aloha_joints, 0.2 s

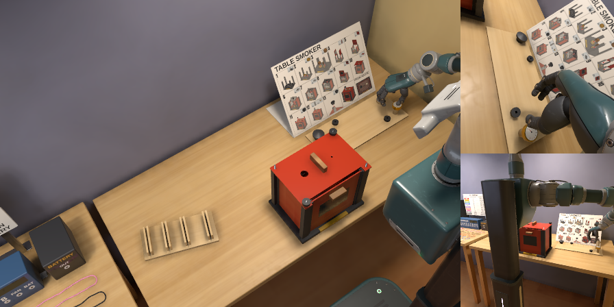R joints 84 72 -115 78 136 -39 -71, 523 -395 110, 0 0 -100, 67 74 0, 36, tips 15 21 124, 24 72 125, 6 73 125, -10 40 66, -22 39 59. Torso joints 785. Base. Camera -213 666 1477, 53 -26 -81, -54 -84 -9
[1.472, 1.255, -2.001, 1.357, 2.374, -0.677, -1.236, 0.38, 0.015, 0.021, 0.124, 0.024, 0.072, 0.125, 0.006, 0.073, 0.125, -0.010, 0.040, 0.066, -0.022, 0.039, 0.059, 0.785, 0.000, 0.000, 0.000]

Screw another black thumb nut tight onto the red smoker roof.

[1.377, 1.224, -1.975, 1.314, 2.427, -0.610, -1.274, 0.38, 0.015, 0.021, 0.124, 0.024, 0.072, 0.125, 0.006, 0.072, 0.125, -0.010, 0.040, 0.066, -0.021, 0.039, 0.059, 0.785, 0.000, 0.000, 0.000]
